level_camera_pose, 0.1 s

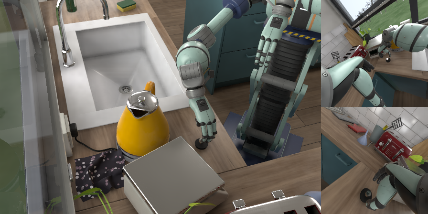R 175 900 795, 0 100 0, 42 0 -91, 58, tips 15 11 124, 21 83 126, 4 83 125, -12 84 122. L 381 708 994, 0 100 0, 46 0 89, 96, tips 15 12 123, 21 -106 124, 4 -106 125, -13 -107 122. Camera 1158, 2 70 71, 100 -2 0
R544725449500600500542500409058t500500500i500500500m500500500r500500500 L595677498500600500546500589096t500500500i500500500m500500500r500500500

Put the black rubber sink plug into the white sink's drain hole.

R543728448500600500542500409045t500508500i500493500m500493500r500493500
